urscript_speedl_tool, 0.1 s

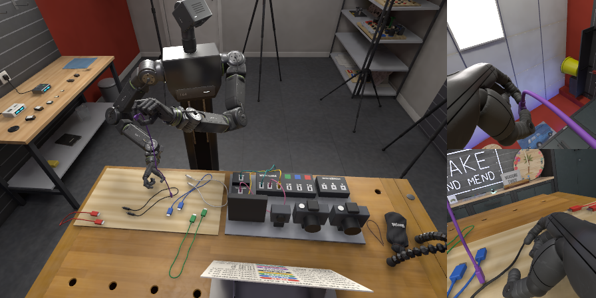R -330 871 708, 58 52 -63, -65 -17 -74, 25, tips 14 13 90, 13 66 92, 6 36 62, -8 34 55, -18 32 50. L -284 422 611, -64 -3 -76, 21 95 -21, 3, tips 14 -27 91, 16 -48 91, 6 -37 53, -9 -36 47, -18 -36 43. Base. Camera 925, -2 68 74, 100 4 0

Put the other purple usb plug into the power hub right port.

speedl(in_tool([0.061, 0.041, 0.017, 1.10, -0.26, -0.44]), a=5) # right
rq_move(175) # right
set_thumb([0.000, 0.000, 0.000]) # right
set_index([0.000, 0.000, 0.000]) # right
set_middle([0.000, 0.000, 0.000]) # right
set_ring([0.000, 0.000, 0.000]) # right
set_little([0.000, 0.000, 0.000]) # right
speedl(in_tool([0.000, 0.000, 0.000, 0.00, 0.00, 0.00]), a=5) # left
rq_move(255) # left
set_thumb([0.000, 0.000, 0.000]) # left
set_index([0.000, 0.000, 0.000]) # left
set_middle([0.000, 0.000, 0.000]) # left
set_ring([0.000, 0.000, 0.000]) # left
set_little([0.000, 0.000, 0.000]) # left
set_base([0.000, 0.000, 0.00])
